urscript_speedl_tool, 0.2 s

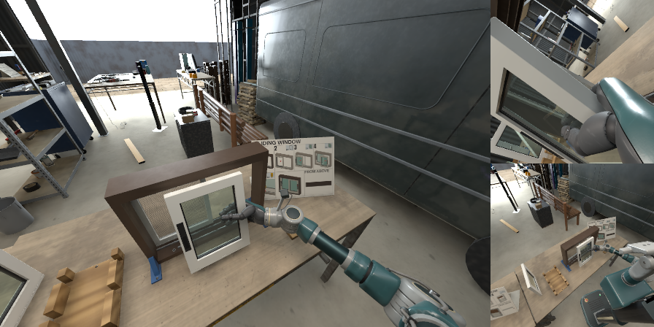R -70 445 337, -88 -8 -47, -47 13 87, 0, tips 16 38 123, 21 51 126, 4 51 124, -12 50 120, -28 48 108. Base. Head -8 35. Camera 629, 0 58 82, 100 0 0

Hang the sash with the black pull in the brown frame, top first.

speedl(in_tool([0.012, 0.090, 0.000, 0.00, 0.00, 0.03]), a=5)
rq_move(255)
set_thumb([0.000, 0.000, 0.000])
set_index([0.000, 0.000, 0.000])
set_middle([0.000, 0.000, 0.000])
set_ring([0.000, 0.000, 0.000])
set_little([0.000, 0.000, 0.000])
set_base([0.000, 0.000, 0.00])
set_head([0.00, 0.00])
